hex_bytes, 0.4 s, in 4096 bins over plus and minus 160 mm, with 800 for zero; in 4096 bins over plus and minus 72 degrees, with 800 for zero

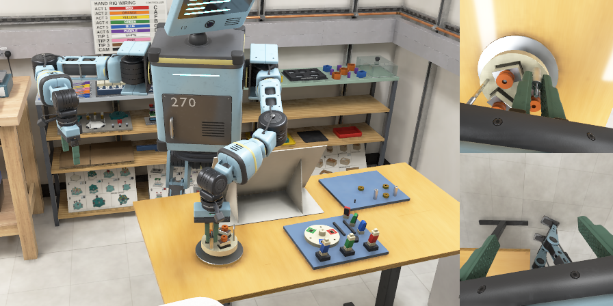R -548 849 1651, -1 100 0, -55 -1 84, 110. L -36 985 1353, 0 100 0, -100 0 -7, 13. Base. Camera 1074, 1 45 89, 100 -2 0

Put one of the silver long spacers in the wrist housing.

8008008008008008000008008018077FA7F5801C9D800800800
